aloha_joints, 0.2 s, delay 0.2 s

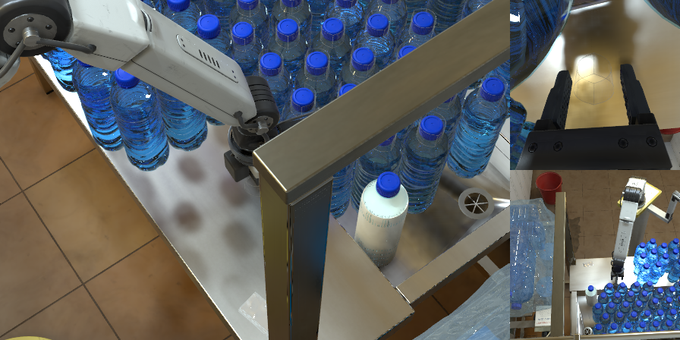R joints -27 50 97 0 33 -13, 530 217 19, 0 0 -100, 65 -76 0, 47. Camera 657 -350 1075, -11 48 -87, 99 17 -3
[-0.476, 0.877, 1.690, 0.008, 0.576, -0.233, 0.69]

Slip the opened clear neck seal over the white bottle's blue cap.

[-0.476, 0.876, 1.690, 0.008, 0.576, -0.233, 0.60]
